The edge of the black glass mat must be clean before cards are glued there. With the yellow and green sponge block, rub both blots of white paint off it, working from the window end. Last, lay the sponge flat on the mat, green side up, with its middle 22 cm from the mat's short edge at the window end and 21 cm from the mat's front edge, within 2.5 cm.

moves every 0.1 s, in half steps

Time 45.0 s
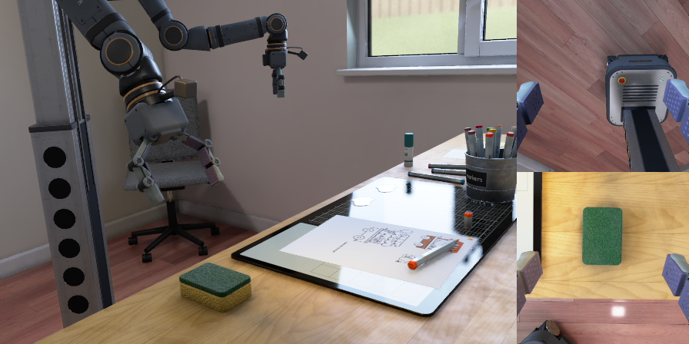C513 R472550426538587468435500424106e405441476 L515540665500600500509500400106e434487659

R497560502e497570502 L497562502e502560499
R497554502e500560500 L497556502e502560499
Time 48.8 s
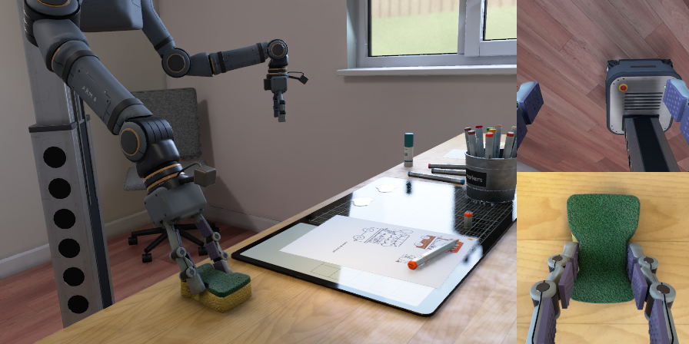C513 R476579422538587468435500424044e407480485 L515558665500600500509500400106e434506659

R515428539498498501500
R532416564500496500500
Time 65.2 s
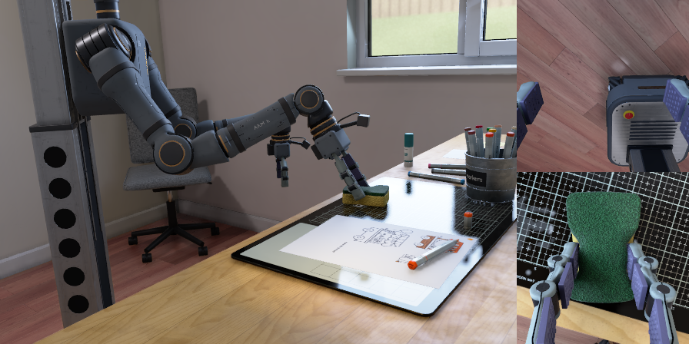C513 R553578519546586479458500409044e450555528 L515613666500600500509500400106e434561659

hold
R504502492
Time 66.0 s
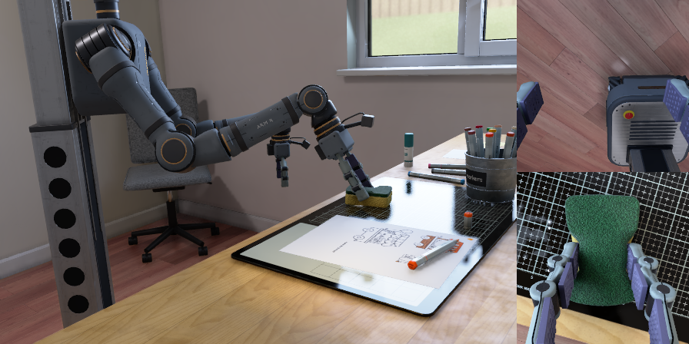C513 R554578518546587479458500409044e451554528 L515613666500600500509500400106e434561659

R479502519
R484494512
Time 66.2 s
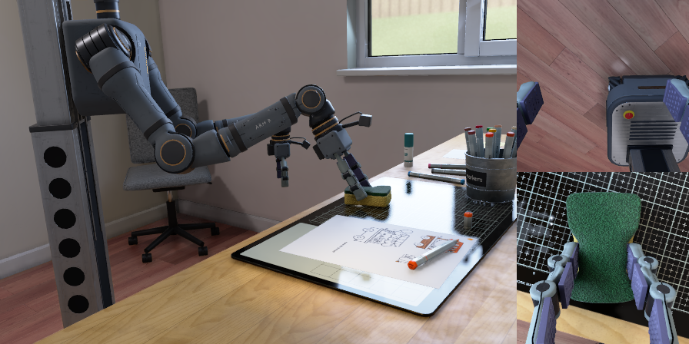C513 R553578519546586479458500409044e450554528 L515613666500600500509500400106e434561659

R490486503
R490478490
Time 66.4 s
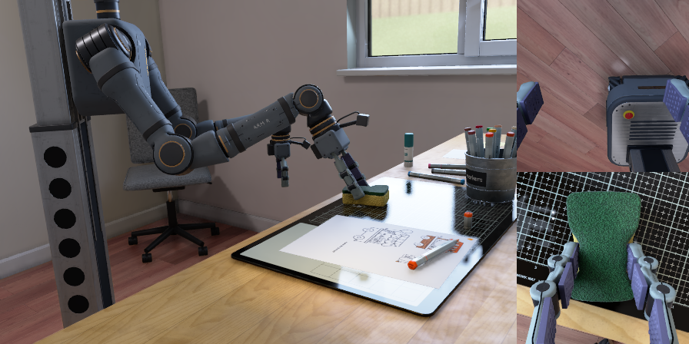C513 R552578520546586479458500409044e449555528 L515613666500600500509500400106e434561659

R484476480
R470480465
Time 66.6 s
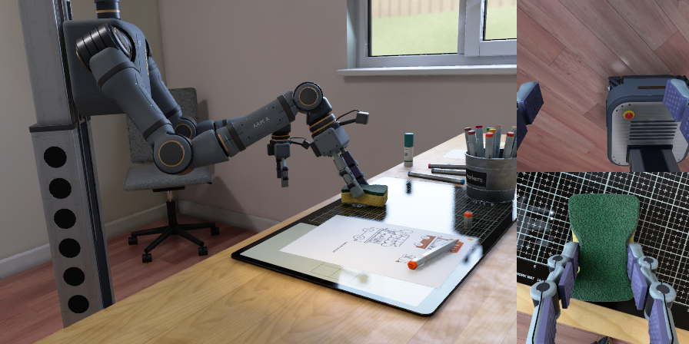C513 R552576519545587479458500409043e449555527 L515613666500600500509500400106e434561659

R460486455
R457498455
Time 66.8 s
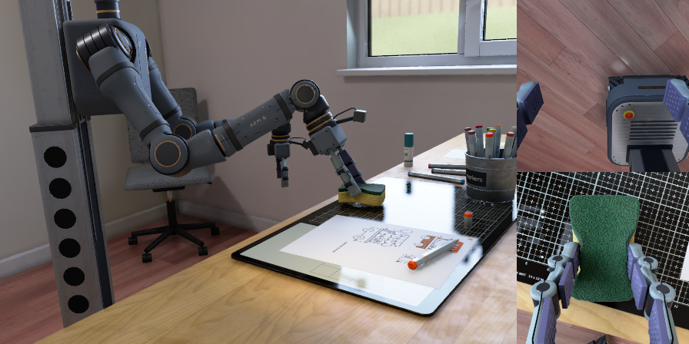C513 R549575516546586479458500409043e447554523 L515613666500600500509500400106e434561659

R461508460
R473516473
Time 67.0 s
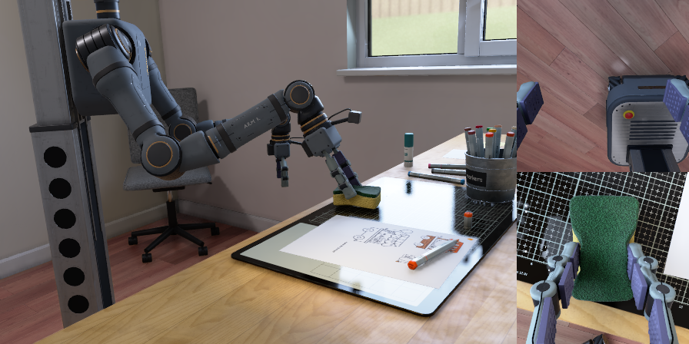C513 R547575513546586479458500409043e444554519 L515613666500600500509500400106e434561659

R486520488
R502516506
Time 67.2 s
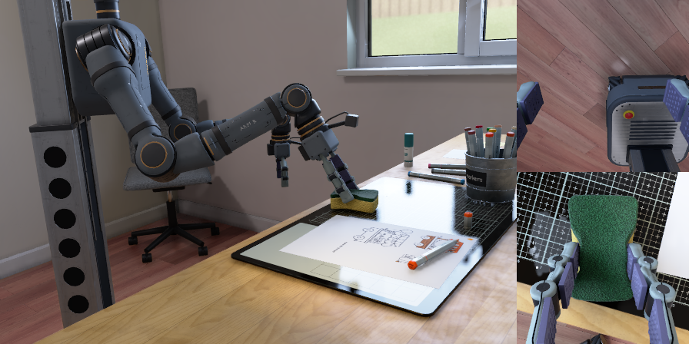C513 R545577510546586479458500409043e442554516 L515613666500600500509500400106e434561659

R513514520
R524510534
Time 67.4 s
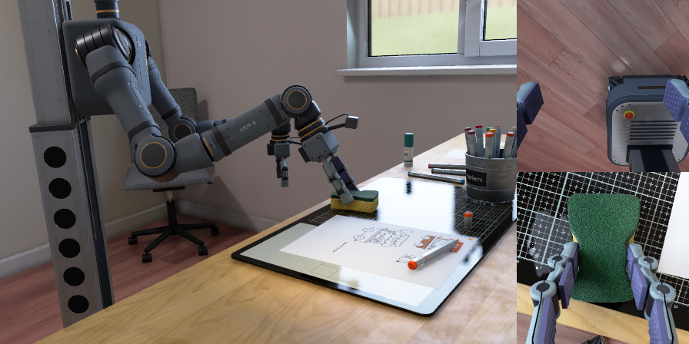C513 R545578511546586479458500409044e442555518 L515613666500600500509500400106e434561659

R533508542
R541506552
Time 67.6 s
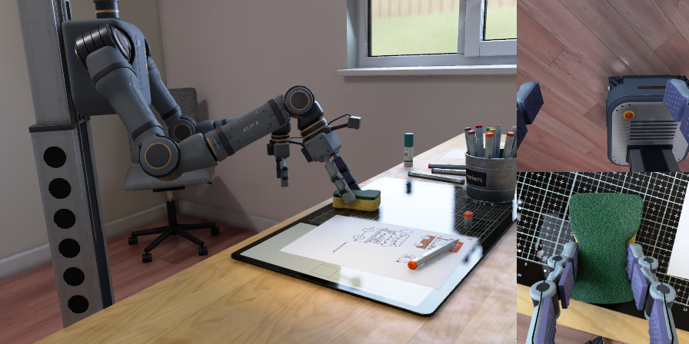C513 R547578514546586478458500409044e445555521 L515613665500600500509500400106e434561659

R546504558
R550502563
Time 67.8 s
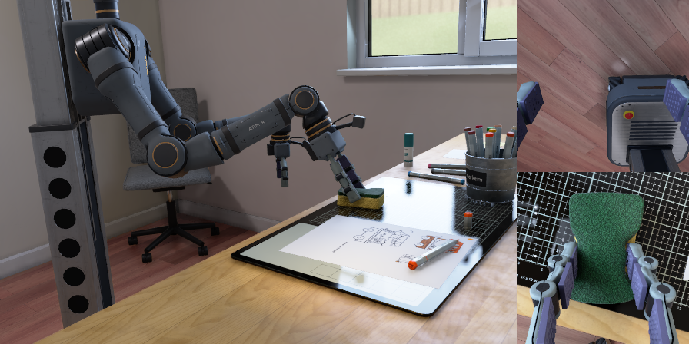C513 R550578517545586478457500409044e448555526 L515613665500600500509500400106e434561659

R553502568
R556502571
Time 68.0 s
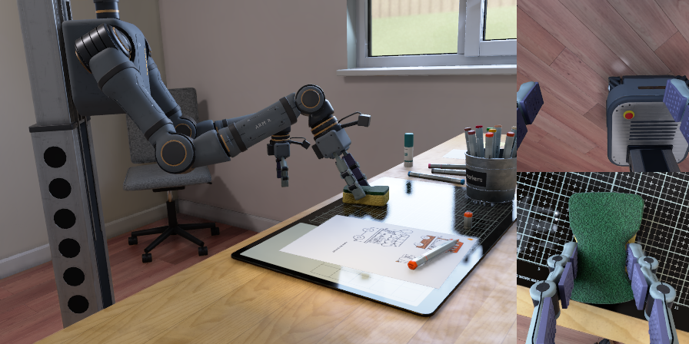C513 R554578522545587478457500409044e451554531 L515613666500600500509500400106e434561659

R557502572
R555502573
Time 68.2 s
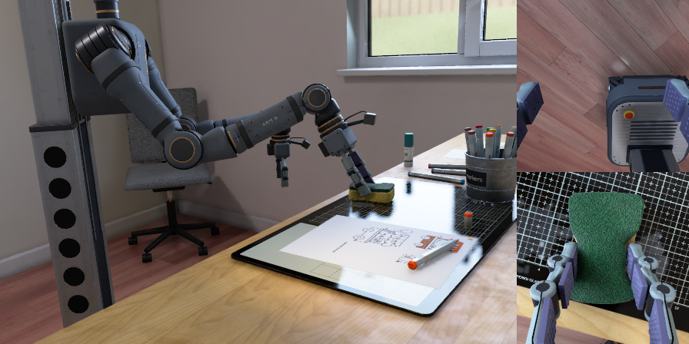C513 R559578527545587478457500410044e455553536 L515613666500600500509500400106e434561659

R555502573
R555502573
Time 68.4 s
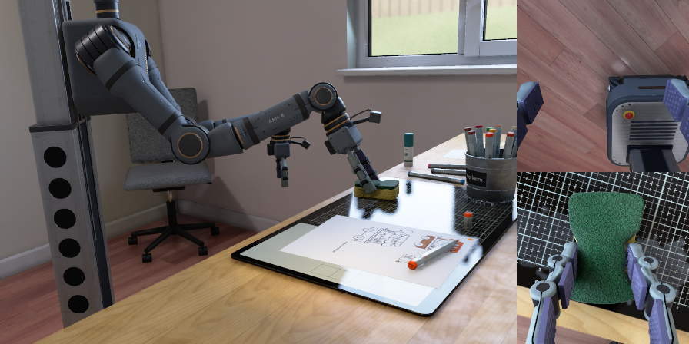C513 R563578532545587478457499410044e459551541 L515613666500600500509500400106e434561659

R555502573
R553500570
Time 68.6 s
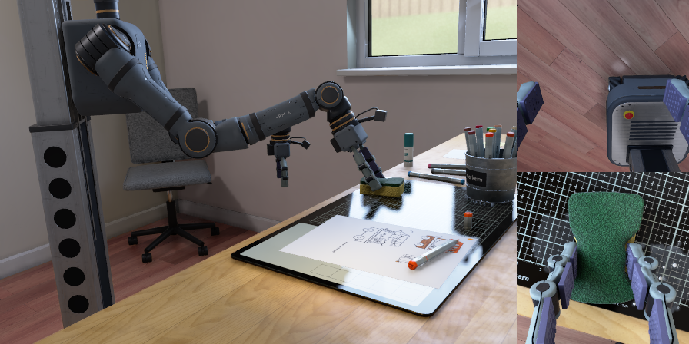C513 R567578537545587478457499410044e462548546 L515613666500600500509500400106e434561659

R550500567
R547502562
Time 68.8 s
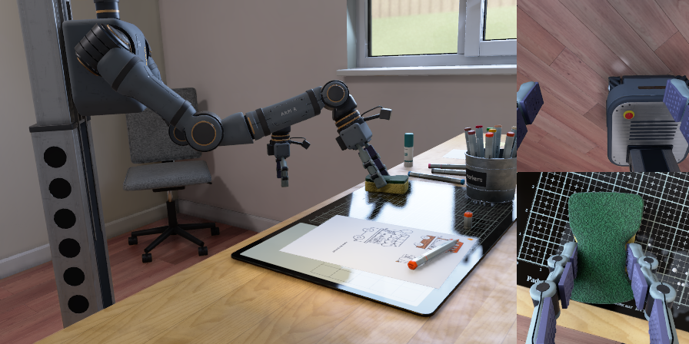C513 R571578541545587478457499410044e465544549 L515613666500600500509500400106e434561659

R543502558
R538502551
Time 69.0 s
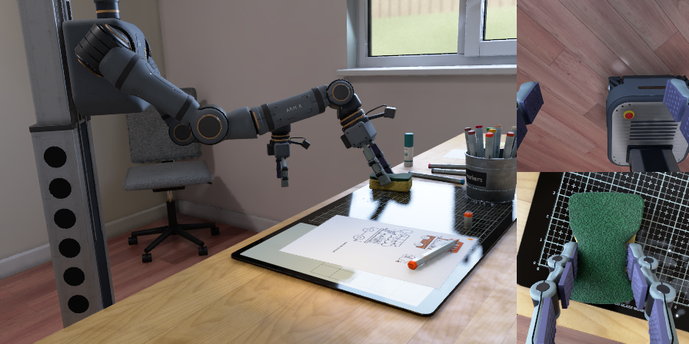C513 R574578546545587478457499410044e468541552 L515613666500600500509500400106e434561659

R533502542
R518502519
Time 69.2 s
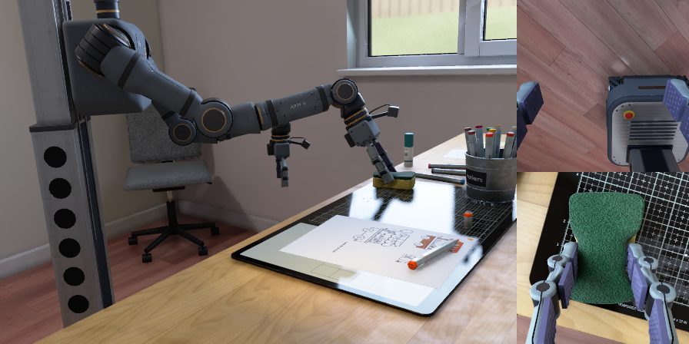C513 R577578549545587478457499410044e471537554 L515613666500600500509500400106e434561659

R501502494
R482502474
